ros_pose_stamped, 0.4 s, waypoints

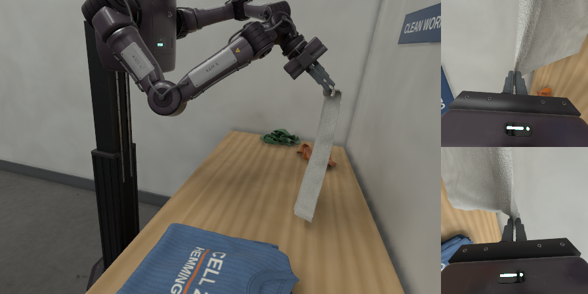R 702 -128 1288, 76 -1 -65, 65 -1 76, 5. L 705 118 1290, 77 -1 -64, -64 1 -77, 4. Base. Camera 626 -933 1372, -24 90 -36, 96 29 7
right_pose: {position: {x: 0.7016, y: -0.1278, z: 1.2880}, orientation: {x: 0.645, y: 0.638, z: 0.295, w: 0.299}}
right_gripper: {position: 0.0050}
left_pose: {position: {x: 0.7051, y: 0.1177, z: 1.2904}, orientation: {x: -0.636, y: 0.643, z: -0.303, w: 0.299}}
left_gripper: {position: 0.0040}
base: {forward: 0.0000, left: 0.0000, turn_left: 0.000}

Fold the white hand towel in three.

right_pose: {position: {x: 0.7391, y: -0.1291, z: 1.2737}, orientation: {x: 0.644, y: 0.638, z: 0.297, w: 0.300}}
right_gripper: {position: 0.0033}
left_pose: {position: {x: 0.7425, y: 0.1171, z: 1.2768}, orientation: {x: -0.636, y: 0.643, z: -0.305, w: 0.300}}
left_gripper: {position: 0.0000}
base: {forward: -0.0002, left: 0.0000, turn_left: 0.000}
